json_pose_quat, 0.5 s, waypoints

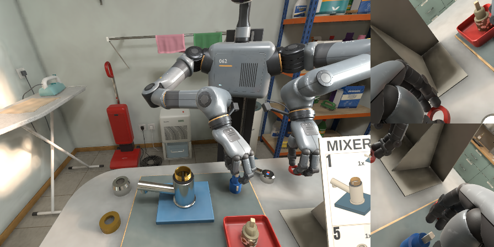R 574 61 88, 3 4 -100, 67 74 5, 40, tips 17 19 123, 26 75 125, 6 75 124, -13 40 66. L 499 223 86, -1 0 -100, -92 -39 0, 19, tips 17 -27 123, 25 -61 123, 6 -65 124, -13 -42 57. Base. Camera 985 70 453, -82 -33 -46, -35 94 -4
{"right": {"position": [0.574, 0.061, 0.088], "rotation": [0.009, 0.358, 0.933, 0.023], "gripper": 0.040, "thumb": [0.017, 0.019, 0.123], "index": [0.026, 0.075, 0.125], "middle": [0.006, 0.075, 0.124], "ring": [-0.013, 0.040, 0.066]}, "left": {"position": [0.499, 0.223, 0.086], "rotation": [0.001, 0.833, -0.553, -0.002], "gripper": 0.019, "thumb": [0.017, -0.027, 0.123], "index": [0.025, -0.061, 0.123], "middle": [0.006, -0.065, 0.124], "ring": [-0.013, -0.042, 0.057]}, "base": [0.000, 0.000, 0.000]}

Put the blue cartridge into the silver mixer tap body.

{"right": {"position": [0.574, 0.061, 0.065], "rotation": [0.010, 0.358, 0.934, 0.024], "gripper": 0.003, "thumb": [0.017, 0.030, 0.123], "index": [0.025, 0.060, 0.125], "middle": [0.006, 0.061, 0.125]}, "left": {"position": [0.499, 0.223, 0.087], "gripper": 0.005, "thumb": [0.019, -0.039, 0.119], "index": [0.024, -0.056, 0.122], "middle": [0.006, -0.057, 0.121]}}
